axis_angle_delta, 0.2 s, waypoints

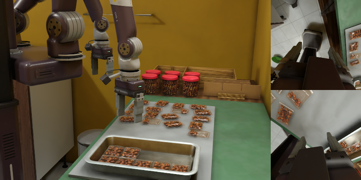R 125 -442 878, -1 0 -100, -3 -100 0, 75. L 349 -31 919, 0 0 -100, 0 -100 0, 94. Base. Camera -606 -1205 1248, 68 68 -26, 71 -70 1

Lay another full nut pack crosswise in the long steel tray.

right position: 4.1 4.5 -0.6; rotation: 0.03 -0.03 1.00 21.8
left position: 0.0 0.0 0.0; rotation: -0.96 -0.26 -0.05 0.1
base: 0.0 0.0 0.0
